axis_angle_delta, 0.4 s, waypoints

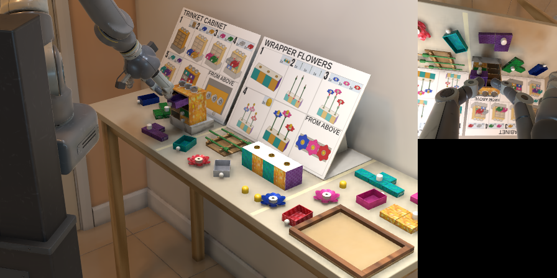R 598 -99 945, 47 -30 -83, 55 84 1, 13, tips 0 -19 175, 30 124 157, 0 17 178, -30 124 158. Base. Camera -1094 -684 1680, 86 23 -45, 25 -97 -2

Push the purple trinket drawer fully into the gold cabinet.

position: -1.6 1.1 -2.2; rotation: 0.20 0.52 0.83 3.0; gripper: 1.4; thumb: 0.0 0.0 0.0; index: 0.0 -0.1 0.0; middle: 0.0 0.0 0.0; ring: 0.0 0.0 0.0
base: 0.0 0.0 0.0
